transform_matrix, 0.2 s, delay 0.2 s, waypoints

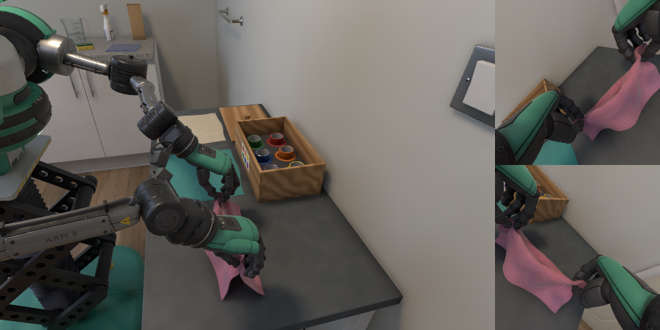R 522 -411 866, 5 -1 -100, 98 19 5, 0, tips 16 45 121, 21 58 126, 5 59 123, -13 54 121, -27 56 109. L 519 -222 866, 5 0 -100, -98 20 -5, 1, tips 17 -45 121, 21 -59 126, 4 -63 125, -12 -57 122, -28 -58 109. Base. Camera 452 -741 1312, 21 80 -56, 97 -24 2
right matrix: -0.192 0.980 0.053 0.522 0.981 0.193 -0.009 -0.411 -0.019 0.050 -0.999 0.866; gripper: 0.000; thumb: 0.016 0.045 0.121; index: 0.021 0.058 0.126; middle: 0.005 0.059 0.123; ring: -0.013 0.054 0.121; little: -0.027 0.056 0.109
left matrix: -0.201 -0.978 0.054 0.519 -0.979 0.202 0.003 -0.222 -0.014 -0.052 -0.999 0.866; gripper: 0.001; thumb: 0.017 -0.045 0.121; index: 0.021 -0.059 0.126; middle: 0.004 -0.063 0.125; ring: -0.012 -0.057 0.122; little: -0.028 -0.058 0.109
base: 0.000 0.000 0.000

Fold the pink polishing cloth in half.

right matrix: -0.184 0.979 0.086 0.546 0.983 0.185 -0.007 -0.413 -0.023 0.083 -0.996 0.900; thumb: 0.017 0.058 0.115; index: 0.020 0.044 0.120; middle: 0.005 0.057 0.123; little: -0.027 0.057 0.109
left matrix: -0.200 -0.976 0.088 0.543 -0.979 0.202 0.006 -0.220 -0.024 -0.085 -0.996 0.901; gripper: 0.000; thumb: 0.018 -0.057 0.116; index: 0.020 -0.047 0.121; middle: 0.004 -0.058 0.123
